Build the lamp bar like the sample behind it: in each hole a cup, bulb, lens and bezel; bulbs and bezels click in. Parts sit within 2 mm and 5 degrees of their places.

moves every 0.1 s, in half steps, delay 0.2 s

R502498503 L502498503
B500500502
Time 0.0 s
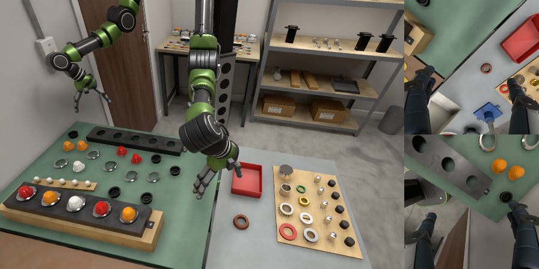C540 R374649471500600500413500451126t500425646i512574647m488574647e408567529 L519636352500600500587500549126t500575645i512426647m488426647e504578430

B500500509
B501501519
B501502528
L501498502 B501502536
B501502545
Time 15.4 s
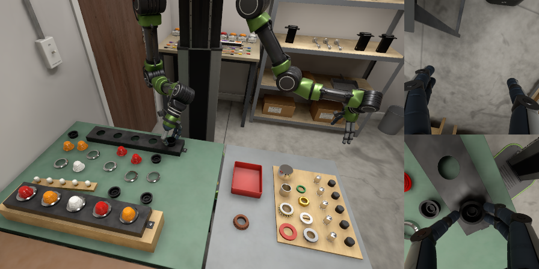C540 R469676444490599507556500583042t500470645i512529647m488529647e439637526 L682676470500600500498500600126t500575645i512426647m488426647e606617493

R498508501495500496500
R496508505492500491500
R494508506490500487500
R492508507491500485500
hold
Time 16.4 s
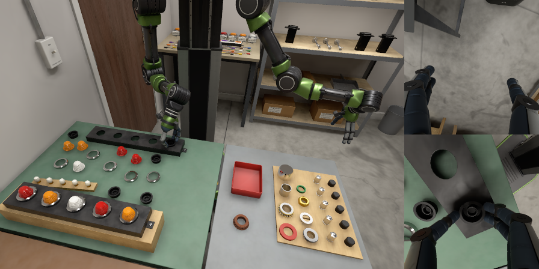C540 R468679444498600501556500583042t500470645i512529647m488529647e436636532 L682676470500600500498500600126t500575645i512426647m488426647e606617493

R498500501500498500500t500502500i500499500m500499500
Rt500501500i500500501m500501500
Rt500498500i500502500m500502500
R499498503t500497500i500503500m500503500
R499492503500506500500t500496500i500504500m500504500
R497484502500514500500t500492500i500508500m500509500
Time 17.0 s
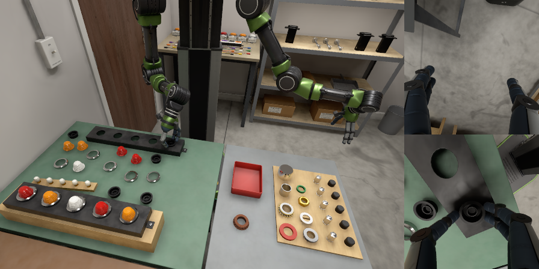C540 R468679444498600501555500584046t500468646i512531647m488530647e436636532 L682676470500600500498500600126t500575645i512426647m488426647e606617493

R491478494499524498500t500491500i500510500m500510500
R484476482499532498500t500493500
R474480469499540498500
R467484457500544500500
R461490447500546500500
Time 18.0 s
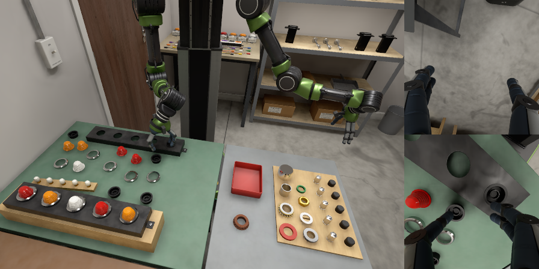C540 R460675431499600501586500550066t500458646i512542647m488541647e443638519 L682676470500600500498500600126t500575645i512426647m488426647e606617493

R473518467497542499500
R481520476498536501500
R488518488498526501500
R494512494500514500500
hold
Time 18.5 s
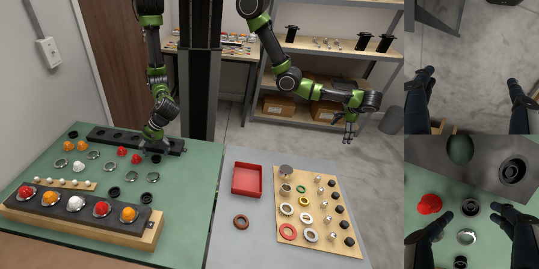C540 R454679423500600500598500522067t500458646i512542647m488541647e447637509 L682676470500600500498500600126t500575645i512426647m488426647e606617493

R498504501
hold
hold
hold
R497508502t500504500i500496500m500496500
R497516502t500505500i500495500m500495500
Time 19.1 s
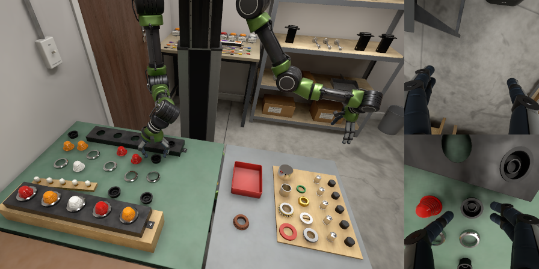C540 R454680423500600500598500519067t500458646i512542647m488541647e447637508 L682676470500600500498500600126t500575645i512426647m488426647e606617493

R498522504t500505500m500495500
R498524504t500505500i500495500m500495500
R499520503t500505500i500495500m500495500
R498514501t500505500i500495500m500495500
R498506501t500505500i500494500m500495500
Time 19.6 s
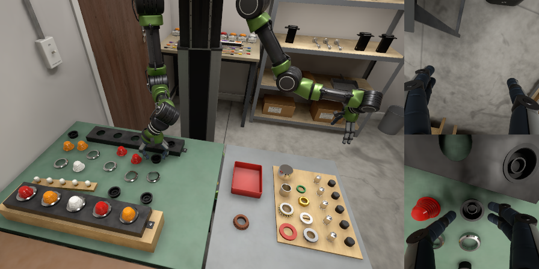C540 R454683423500600500598500519054t500464646i512536647m488535647e447637509 L682676470500600500498500600126t500575645i512426647m488426647e606617493

Rt500505500i500494500m500495500
Rt500505500i500494500m500495500
R497498502500498500500t500501500i500494500m500495500
R498486504501492502500t500503499i500497499m500499500
R497470507501482502500t500505499m500499500
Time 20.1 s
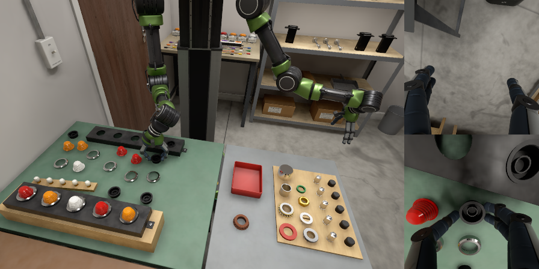C540 R454685423500600500598500520043t500470646i512530647m488529647e447637509 L682676470500600500498500600126t500575645i512426647m488426647e606617493

R494452520504470502500
R487440541507462503500t500504499m500498499
R479440566508456505500
R473448587508452505500
R469464596508450505500
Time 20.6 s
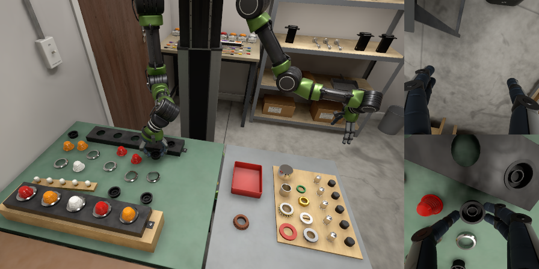C540 R453677426498600502593501536042t500471646i512530647m488529647e445638514 L682676470500600500498500600126t500575645i512426647m488426647e606617493

R469478596508452505500
R474496581507454503500
R480510564507460503500
R487516541505472501500
R492514521
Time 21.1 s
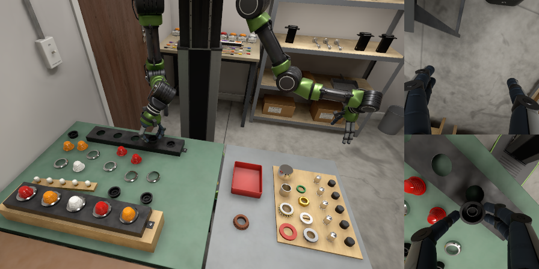C540 R447672444494600506577501564042t500471645i512530647m488529646e439636534 L682676470500600500498500600126t500575645i512426647m488426647e606617493

hold
hold
hold
hold
R497508502
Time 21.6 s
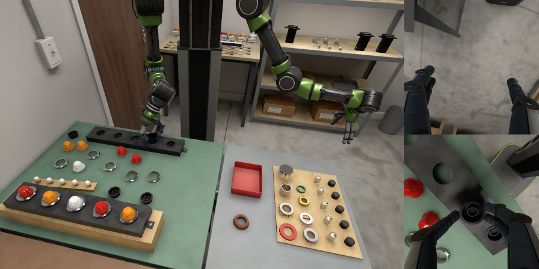C540 R446674448492599508570500571042t500471645i512530647m488529646e438636537 L682676470500600500498500600126t500575645i512426647m488426647e606617493

R496516500
R496520500502500499500
R497518499
R500512500
R500508500499500498500
R498508501495500496500
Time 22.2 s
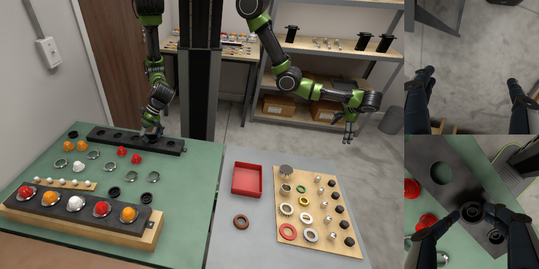C540 R446677448493599508570499571042t500471645i512530647m488529646e438636537 L682676470500600500498500600126t500575645i512426647m488426647e606617493

R496508505490500492500
R494508506488500488500
R494508506487500487500
hold
R498502504494500494500
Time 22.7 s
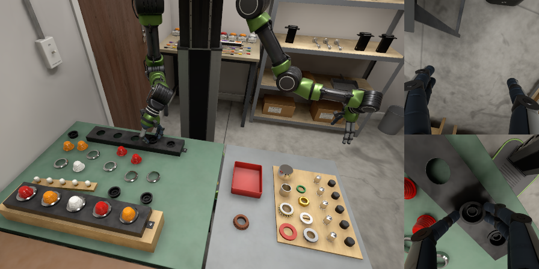C540 R446679448497600504570499571042t500471645i512530647m488529646e438635542 L682676470500600500498500600126t500575645i512426647m488426647e606617493

hold
hold
R497500502
hold
Rt500501500i500498500m500499500
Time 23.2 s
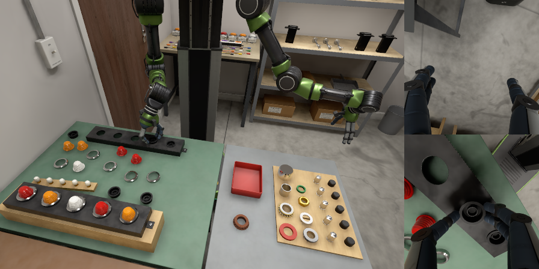C540 R446679448500600501570499571042t500471645i512530647m488529646e438634543 L682676470500600500498500600126t500575645i512426647m488426647e606617493

R498500501500498500500t500501500i500499500m500499500
Rt500499500i500502500m500502500
Rt500497500i500503500m500503500
R499490498t500496500i500504500m500504500
R499474491t500492500i500508500m500508500
R503462466t500490500i500510500m500509500
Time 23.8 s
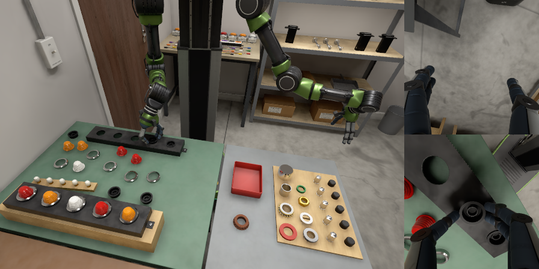C540 R446679448500600501570499572045t500469646i512531647m488531647e438634544 L682676470500600500498500600126t500575645i512426647m488426647e606617493

R506462429i500507500
R510470393m500504500
R513482371500502500500t500498500
R514492361
R513498356
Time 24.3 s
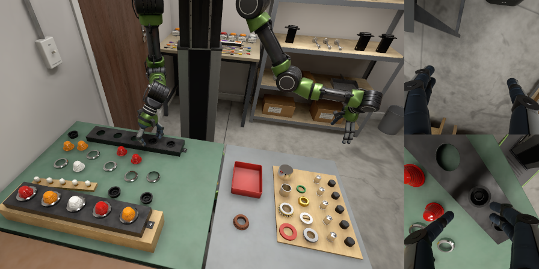C540 R447674439500600501570499572065t500458646i512541647m488540647e441636533 L682676470500600500498500600126t500575645i512426647m488426647e606617493

R513502356498502501500
R513506356 L498498504
R513508356
R515512355497502499500
R516514357
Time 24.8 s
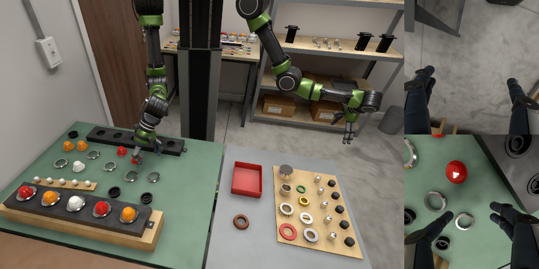C540 R450674407500600501571499571066t500458646i512541647m488541647e447636499 L682676470500600500498500600126t500575645i512426647m488426647e606617493

R515516360497502499500
R512518373
R510518393
R505516424
R503512458
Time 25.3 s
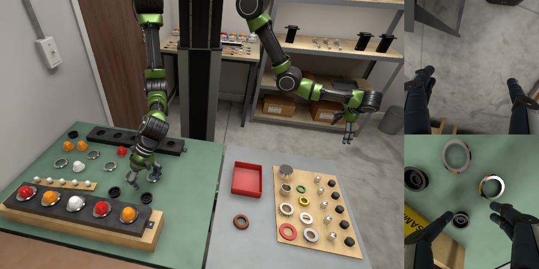C540 R453677378500600501571500570066t500458646i512541647m488541647e451626474 L682676470500600500498500600126t500575645i512426647m488426647e606618493

R500508484
hold
hold
R498500501
R498500501500502500500
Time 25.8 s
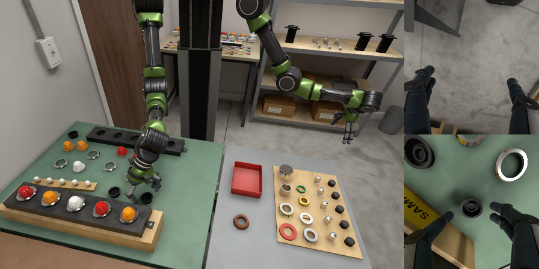C540 R454679371500600500572500570066t500458646i512541647m488541647e452623469 L682676470500600500498500600126t500575645i512426647m488426647e606618493

hold
hold
R498508501t500504500i500496500m500496500
R498516501t500505500i500495500m500495500
R498524501t500505500m500495500
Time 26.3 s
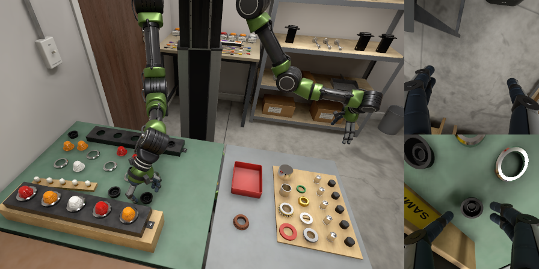C540 R454680371500600500572500569066t500458646i512541647m488541647e452623468 L682676470500600500498500600126t500575645i512426647m488426647e606618493

R497524502t500505500i500495500m500495500
R497518502t500505500i500495500m500495500
R497512502t500505500i500494500m500495500
Rt500505500i500494500m500495500
R499502503t500505500i500494500m500495500
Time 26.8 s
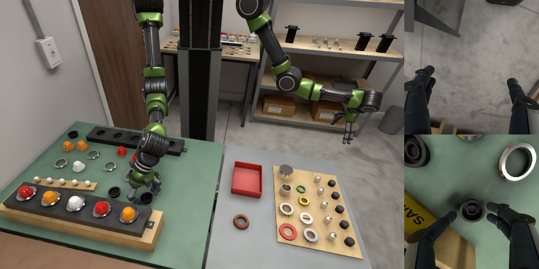C540 R454684371500600500572500569051t500466646i512534647m488533647e452623468 L682676470500600500498500600126t500575645i512426647m488426647e606618493

Rt500505500i500494500m500495500
R498498504t500501500i500499500m500495500
R494486513t500503499i500497499m500499499
R488472526500502500500t500504499i500496499m500498499
R478460556501504502500t500505499
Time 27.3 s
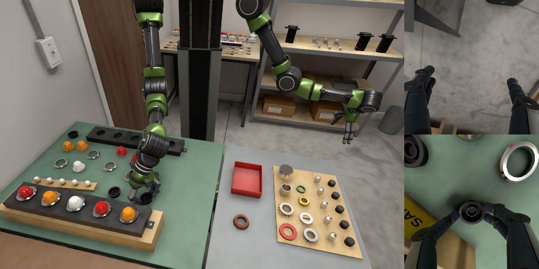C540 R453684371500600500572500569042t500469646i512529647m488528647e452623469 L682676470500600500498500600126t500575645i512426647m488426647e606618493

R468458585502506503500
R458460612504506502500
R452464625504508502500
R449470632504508502500
R448474634505508504500
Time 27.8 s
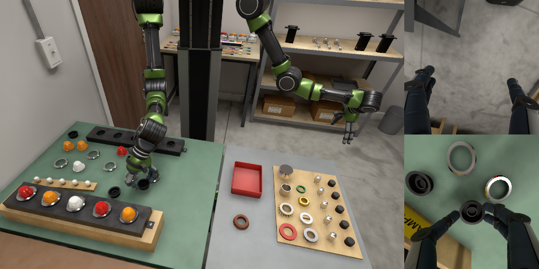C540 R447676387499600501575500567042t500470646i512528647m488529646e449631483 L682676470500600500498500600126t500575645i512426647m488426647e606618493

R448476634507508503500
R448478634507510503500
R448482634507510503500
R448484634505510504500
R448488634504508502500
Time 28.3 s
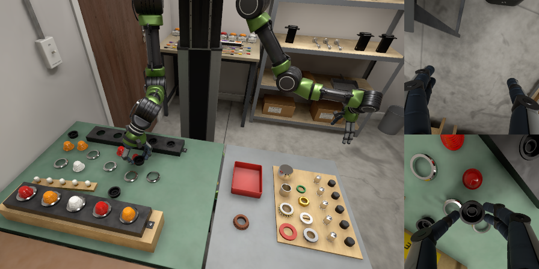C540 R438672411497600504578500562042t500470646i512528647m488529646e446636502 L682676470500600500498500600126t500575645i512426647m488426647e606617493

R448490634504508502500
R448496634504508502500
R451502628505508504500
R459512609505508504500
R468520585504506502500
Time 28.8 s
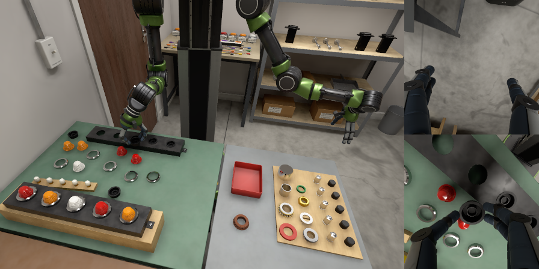C540 R427670441495600506582500557042t500470646i512528647m488529646e444637531 L682676470500600500498500600126t500575645i512426647m488426647e606617493

R480522552503504501500
R489518528
hold
hold
hold
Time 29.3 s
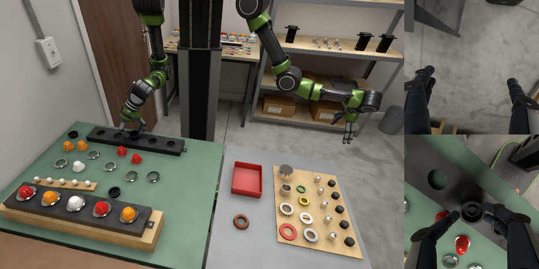C540 R424674452495600508584500555042t500470646i512528647m488529646e445635541 L682676470500600500498500600126t500575645i512426647m488426647e606617493

hold
R497508502502500503500
R497514502
R497518502502500503500
R498516501
R500512500
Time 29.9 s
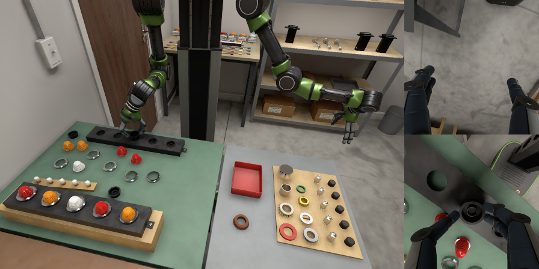C540 R423675452493599509584501555042t500470646i512528647m488529646e445635541 L682676470500600500498500600126t500575645i512426647m488426647e606617493

R500510500
R498508501495500496500
R498508504491500494500
R495510508488500491500
R495510508485500490500
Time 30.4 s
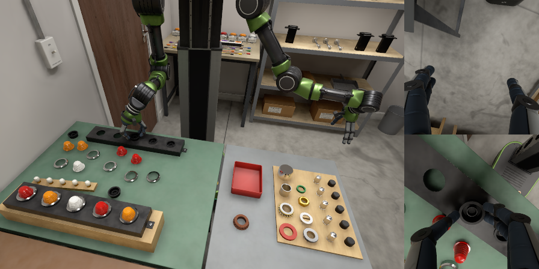C540 R423677451493599509584501555042t500470646i512528647m488529646e445635541 L682676470500600500498500600126t500575645i512426647m488426647e606617493

hold
hold
R497500502
hold
hold
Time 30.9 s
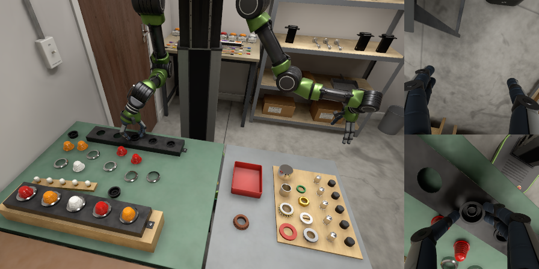C540 R423679452498600502584501555042t500470646i512528647m488529646e447633546 L682676470500600500498500600126t500575645i512426647m488426647e606617493

hold
R498500501500498500500t500502500i500498500m500499500
Rt500501500i500500501m500499500
Rt500498500i500502500m500502500
R498498501t500497500i500503500m500503500
R498484497t500496500i500504500m500504500
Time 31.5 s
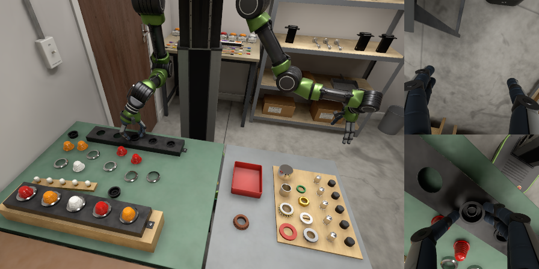C540 R423679452498600502583501555043t500469646i512529648m488529647e447633546 L682676470500600500498500600126t500575645i512426647m488426647e606617493

R497468483499500498500t500493500i500509500m500508500
R497462448t500491500i500511499m500510500
R496466413
R497476383499502498500
R495486365
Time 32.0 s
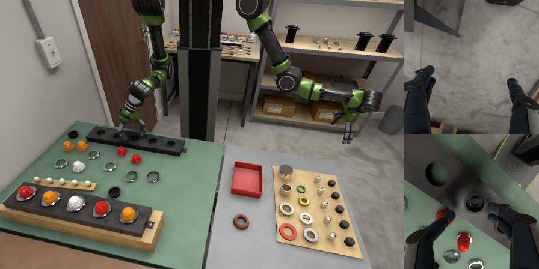C540 R423675448499600501583501555061t500460646i512539647m488538647e446634543 L682676470500600500498500600126t500575645i512426647m488426647e606617493

R494494359
R495500358498502501500
R495504358497504499500
R495508358
R495512358
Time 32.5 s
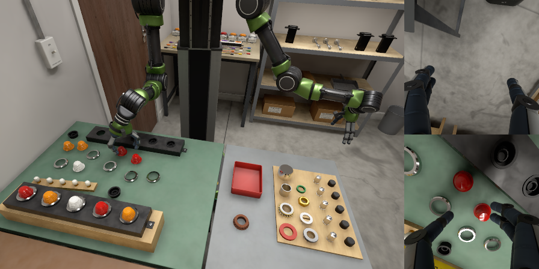C540 R422673420499600501584500554066t500458646i512542646m488541647e444638516 L682676470500600500498500600126t500575645i512426647m488426647e606617493

R495514358499502498500
R495516360
R496516367497502499500
R496518385497502499500
R496516409
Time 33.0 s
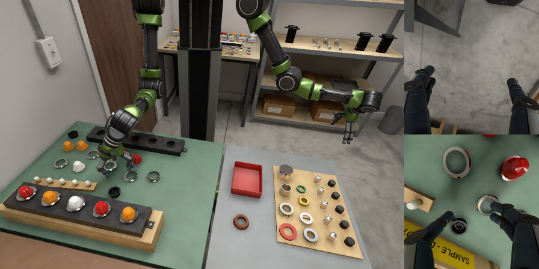C540 R421676391500600501585499553066t500458646i512542646m488541647e442633488 L682676470500600500498500600126t500575645i512426647m488426647e606617493

R496514444497502499500
R497510472
hold
R497504499
hold
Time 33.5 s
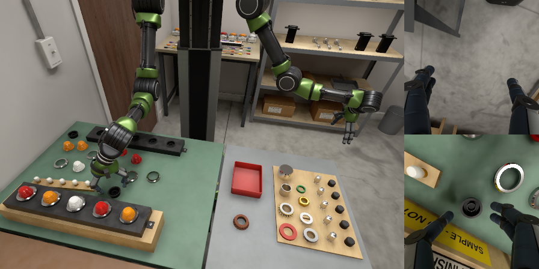C540 R421679376500600500586500552066t500458646i512542646m488541647e441626472 L682676470500600500498500600126t500575645i512426647m488426647e606618493

hold
hold
R498508501t500504500i500496500m500496500
R497518502t500505500i500495500m500495500
R497524502t500505500i500495500m500495500
R497524502t500505500i500495500m500495500
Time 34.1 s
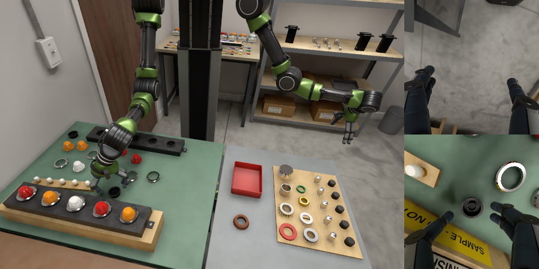C540 R421680376500600500586500552063t500460646i512540646m488539647e441626472 L682676470500600500498500600126t500575645i512426647m488426647e606617493

R498518501t500505500i500495500m500495500
R498512501t500505500i500495500m500495500
Rt500506500i500495500m500495500
Rt500506500i500495500m500495500
R499500503t500506500i500495500m500495500
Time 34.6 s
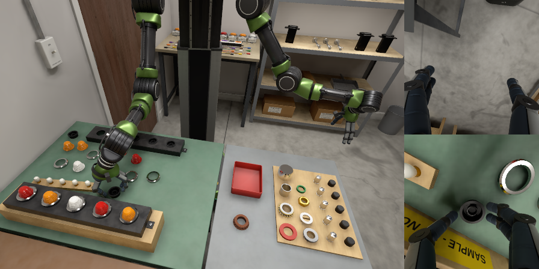C540 R421684376500600500586500552048t500467646i512533647m488532647e441626472 L682676470500600500498500600126t500575645i512426647m488426647e606617493

R498498504t500501500i500495500m500499500
R496486512t500504499i500498500m500498500
R492472526501502502500m500497499
R486462553503504501500t500506498i500498499
R478458583503506501500t500505499i500497499m500496499
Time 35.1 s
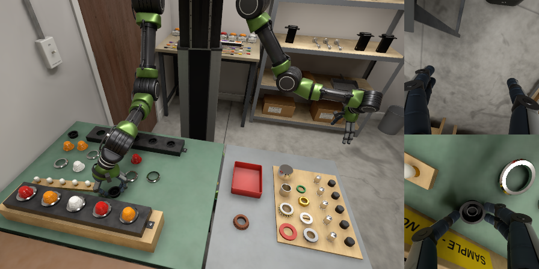C540 R421684377500600500586500552042t500471646i512530647m488530647e441626473 L682676470500600500498500600126t500575645i512426647m488426647e606617493

R472462608503506501500
R467464623504506502500
R464470630505508501500
R465472631505508501500
R466476633505508501500
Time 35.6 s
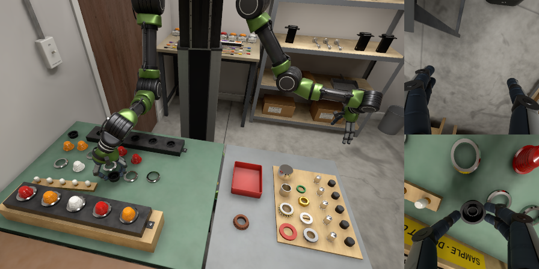C540 R417677392499600501587500549042t500472646i512530647m488530647e441632486 L682676470500600500498500600126t500575645i512426647m488426647e606617493

R466478633507508503500
R464482634507508503500
R464484634507508503500
R464488634505508501500
R464492634505508501500
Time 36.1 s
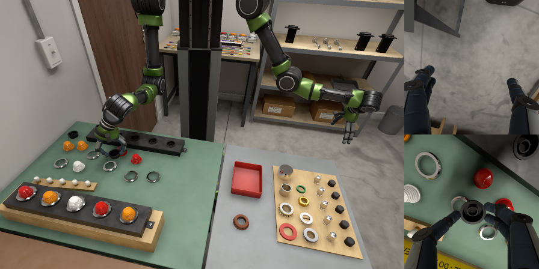C540 R410672419498600504590500544042t500472646i512530647m488530647e442637506 L682676470500600500498500600126t500575645i512426647m488426647e606617493

R465496631505508501500
R466502626505506501500
R471512606504506502500
R477520582504506502500
R486522551
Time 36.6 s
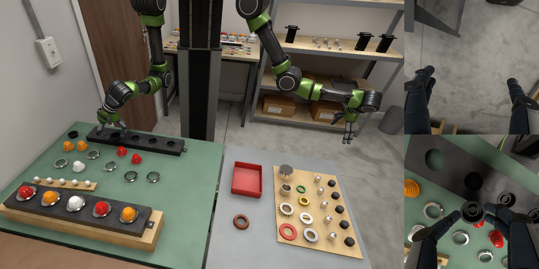C540 R403670447497600508592500539042t500472646i512530647m488530647e448637530 L682676470500600500498500600126t500575645i512426647m488426647e606617493

R492518526
hold
hold
hold
hold
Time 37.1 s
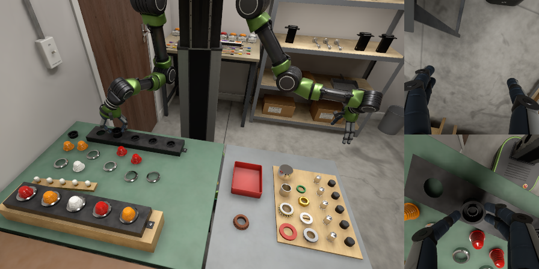C540 R401674456496599509593500537042t500472646i512530647m488530647e451636535 L682676470500600500498500600126t500575645i512426647m488426647e606617493

R497508502502500499500
R494516501
R494520501
R496516500
R499512498
R499508498
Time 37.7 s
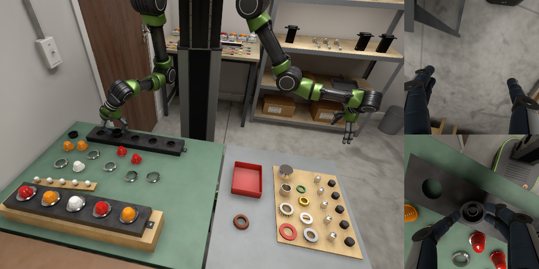C540 R400676456497599510593499536042t500472646i512530647m488530647e451636535 L682676470500600500498500600126t500575645i512426647m488426647e606617493

R498508501495500499500
R498508504490500495500
R497510507484500493500
R495510508484500493500
R497506507488500496500
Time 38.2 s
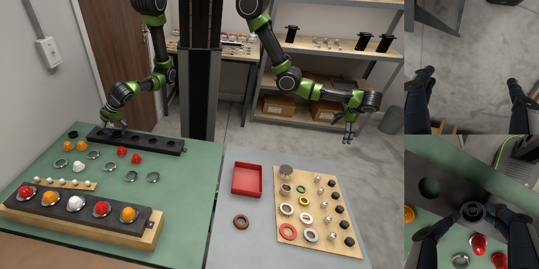C540 R400678455498600507593499536042t500472646i512531647m488530647e452636536 L682676470500600500498500600126t500575645i512426647m488426647e606617493

hold
hold
hold
hold
R498500504499498498500t500502500i500498500m500498500
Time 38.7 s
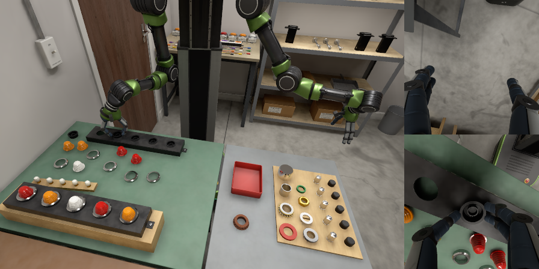C540 R400679456500600501593499537042t500472646i512531647m488530647e454635538 L682676470500600500498500600126t500575645i512426647m488426647e606617493

Rt500499500i500499500m500499500
Rt500499500i500502500m500502500
R498498501t500497500i500503500m500503500
R494484501t500497500i500505500m500504500
R485470502500504500500t500491500i500508500m500508500
R454462505500506500500t500489500i500509500m500509500
